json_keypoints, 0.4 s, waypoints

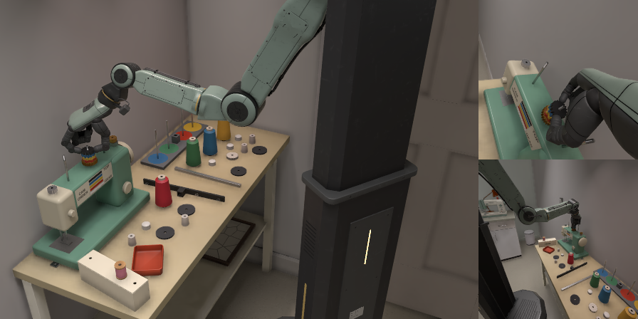R 489 487 259, 1 5 -100, 30 95 5, 17, tips 22 30 129, 23 81 130, 8 52 80, -13 49 72. Base. Camera -918 764 1102, 74 -41 -54, -48 -88 0
{"arm": {"points": [487.9, 481.0, 378.5, 483.8, 469.4, 257.7, 494.9, 504.9, 259.6], "thumb": [22.3, 30.4, 128.5], "index": [22.9, 81.4, 130.1], "middle": [8.0, 52.0, 80.2], "ring": [-13.3, 49.1, 71.5]}, "base": [0.0, 0.0, 0.000]}

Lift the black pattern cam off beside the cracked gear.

{"arm": {"points": [488.0, 481.1, 389.7, 486.1, 476.4, 269.3, 492.8, 498.1, 270.5], "thumb": [23.2, 39.1, 125.9], "index": [23.7, 73.7, 127.8], "middle": [8.1, 52.9, 76.5], "ring": [-13.3, 50.1, 68.5]}, "base": [-0.1, 0.0, 0.001]}
